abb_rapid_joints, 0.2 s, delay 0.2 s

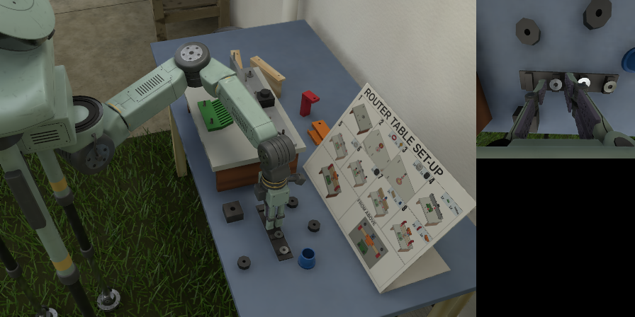R joints -31 103 94 110 79 82 -80, 659 -189 33, 1 0 -100, 4 -100 0, 32. Torso joints 585. Base. Camera 344 -894 1030, 21 67 -71, 96 -29 1
MoveAbsJ [-31.1,103.1,94.1,109.6,79.3,81.9,-79.6], vmax, fine, tool0;
g_MoveTo 32.4;
Set_torso [585.3];
Set_base [0.0,0.0,0.0];

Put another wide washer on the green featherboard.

MoveAbsJ [-31.4,102.8,94.1,109.7,79.4,81.5,-79.4], vmax, fine, tool0;
g_MoveTo 17.4;
Set_base [0.2,0.2,0.0];
